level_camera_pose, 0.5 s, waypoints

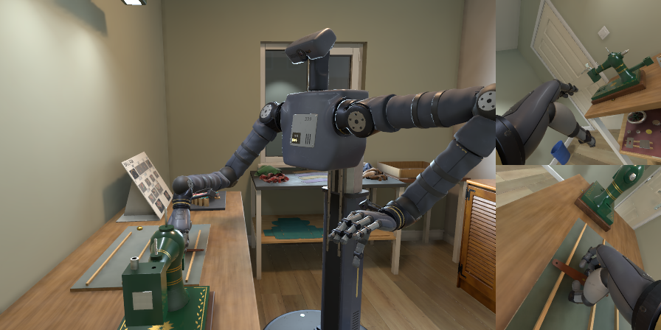R -211 440 987, 0 100 2, 5 2 -100, 18, tips 17 24 107, 17 70 108, 6 44 74, -9 40 66, -21 39 59. L 222 307 685, -60 70 -39, 58 72 39, 96, tips 15 12 123, 21 -106 124, 4 -106 125, -13 -107 122, -28 -104 102. Base. Camera 459, 0 16 99, 100 1 0
R447610497500600502505502400018t500500500i500500500m500500500r500500500l500500500 L556577421440570461558572539096t500500500i500500500m500500500r500500500l500500500 B500500500

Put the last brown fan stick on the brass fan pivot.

R447612497500600501505501400012t501503500i501495500l500500499
